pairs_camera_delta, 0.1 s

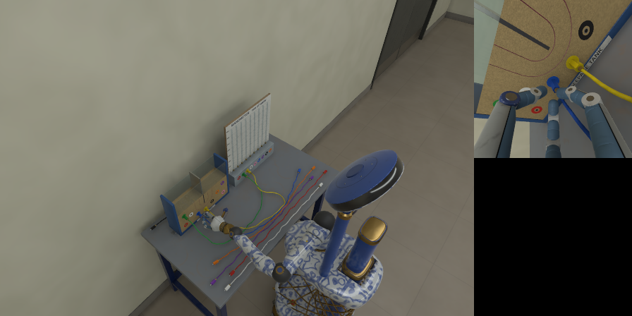R -186 349 1997, -71 -24 66, 25 79 55, 16, tips 0 -19 147, 12 8 146, -12 8 146. Base. Camera 1768, -3 -69 -72

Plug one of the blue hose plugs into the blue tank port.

position x=+29 y=-20 z=-32 rotation rx=-0.6 ry=+2.0 rz=+2.0 grip=+13 thumb thumb_x=+0 thumb_y=-2 thumb_z=+0 index index_x=+9 index_y=+3 index_z=+0 middle middle_x=-9 middle_y=+3 middle_z=+0 | base forward=+0 left=+0 turn_left=+0.0
